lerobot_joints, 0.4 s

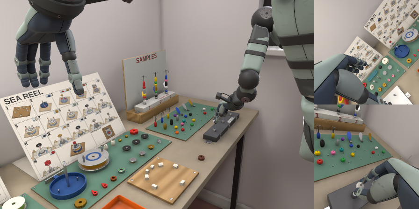R joints 127 9 36 133 67 27 92, 459 -194 858, 36 22 -91, 51 -86 0, 5, tips 13 26 105, 14 50 106, 6 37 57, -8 35 50. L joints 162 16 -65 68 -70 -44 6, 435 504 1198, -1 0 -100, -100 0 1, 81, tips 13 10 103, 18 -89 104, 3 -89 105, -11 -90 102. Torso joints 668. Base. Camera 107 697 1294, 56 -75 -36, -81 -59 -3
{"right_j1.pos": 126.8, "right_j2.pos": 9.2, "right_j3.pos": 35.9, "right_j4.pos": 132.7, "right_j5.pos": 67.1, "right_j6.pos": 27.3, "right_j7.pos": 91.8, "right_grip.pos": 6, "right_thumb_x.pos": 12.8, "right_thumb_y.pos": 26.3, "right_thumb_z.pos": 104.7, "right_index_x.pos": 13.6, "right_index_y.pos": 50.1, "right_index_z.pos": 106.0, "right_middle_x.pos": 5.7, "right_middle_y.pos": 37.2, "right_middle_z.pos": 56.8, "right_ring_x.pos": -8.4, "right_ring_y.pos": 34.6, "right_ring_z.pos": 50.5, "left_j1.pos": 161.8, "left_j2.pos": 16.3, "left_j3.pos": -64.7, "left_j4.pos": 67.5, "left_j5.pos": -69.7, "left_j6.pos": -44.3, "left_j7.pos": 5.7, "left_grip.pos": 100, "left_thumb_x.pos": 12.6, "left_thumb_y.pos": 10.3, "left_thumb_z.pos": 103.3, "left_index_x.pos": 17.7, "left_index_y.pos": -89.0, "left_index_z.pos": 104.3, "left_middle_x.pos": 3.4, "left_middle_y.pos": -89.5, "left_middle_z.pos": 105.3, "left_ring_x.pos": -10.5, "left_ring_y.pos": -90.1, "left_ring_z.pos": 102.1, "t1.pos": 667.9, "forward.pos": 0.0, "left.pos": 0.0, "turn_left.pos": 0.0}

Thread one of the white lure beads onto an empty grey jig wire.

{"right_j1.pos": 121.5, "right_j2.pos": 7.1, "right_j3.pos": 33.6, "right_j4.pos": 130.3, "right_j5.pos": 66.7, "right_j6.pos": 31.3, "right_j7.pos": 93.8, "right_grip.pos": 0, "right_thumb_x.pos": 14.0, "right_thumb_y.pos": 30.7, "right_thumb_z.pos": 103.4, "right_index_x.pos": 14.2, "right_index_y.pos": 44.9, "right_index_z.pos": 104.6, "right_middle_x.pos": 5.7, "right_middle_y.pos": 37.2, "right_middle_z.pos": 57.0, "right_ring_x.pos": -8.4, "right_ring_y.pos": 34.6, "right_ring_z.pos": 49.7, "left_j1.pos": 161.8, "left_j2.pos": 16.3, "left_j3.pos": -64.8, "left_j4.pos": 67.6, "left_j5.pos": -69.7, "left_j6.pos": -44.3, "left_j7.pos": 5.6, "left_grip.pos": 100, "left_thumb_x.pos": 12.6, "left_thumb_y.pos": 10.3, "left_thumb_z.pos": 103.3, "left_index_x.pos": 17.7, "left_index_y.pos": -89.0, "left_index_z.pos": 104.3, "left_middle_x.pos": 3.4, "left_middle_y.pos": -89.5, "left_middle_z.pos": 105.3, "left_ring_x.pos": -10.5, "left_ring_y.pos": -90.1, "left_ring_z.pos": 102.1, "t1.pos": 667.9, "forward.pos": 0.1, "left.pos": 0.1, "turn_left.pos": 0.0}
